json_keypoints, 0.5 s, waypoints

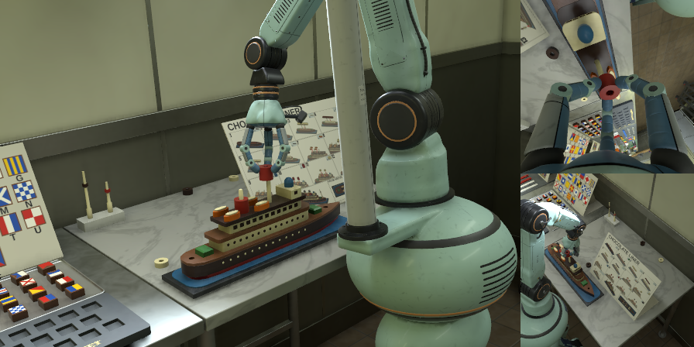R 252 154 1029, -19 22 -96, -66 69 29, 26, tips 0 -18 146, 19 11 146, -20 12 146. Base. Camera -777 988 1430, 75 -59 -30, -63 -77 -6
{"arm": {"points": [274.7, 127.9, 1144.0, 267.7, 138.3, 1022.4, 236.9, 170.3, 1035.7], "thumb": [0.0, -18.3, 146.0], "index": [18.9, 10.8, 145.8], "middle": [-20.2, 11.6, 146.0]}, "base": [0.0, 0.0, 0.000]}

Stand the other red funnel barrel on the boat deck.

{"arm": {"points": [275.3, 124.3, 1144.4, 264.6, 137.5, 1024.6, 243.3, 159.8, 1033.2], "thumb": [0.0, -9.2, 141.9], "index": [6.5, 5.8, 140.6], "middle": [-7.0, 4.9, 139.9]}, "base": [0.0, 0.4, 0.000]}
